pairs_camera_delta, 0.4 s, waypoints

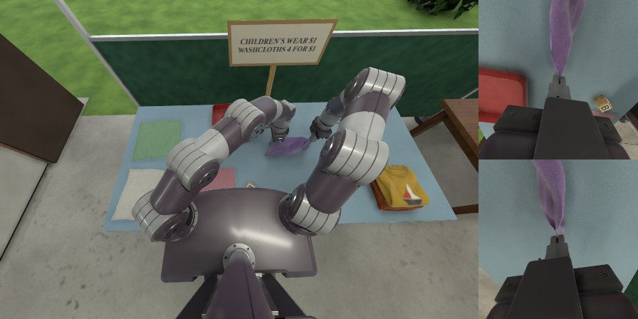R 371 -104 830, 1 41 91, -7 -91 41, 3. L 172 -89 825, 0 42 91, 6 91 -42, 2. Base. Camera 841, 0 -42 -91

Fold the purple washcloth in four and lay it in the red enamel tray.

R: position x=-55 y=+11 z=-34 rotation rx=+0.0 ry=+0.0 rz=+0.9 grip=+2 | L: position x=-55 y=+9 z=-35 rotation rx=+0.0 ry=-0.1 rz=+0.9 grip=-2 | base forward=+0 left=+0 turn_left=+0.0
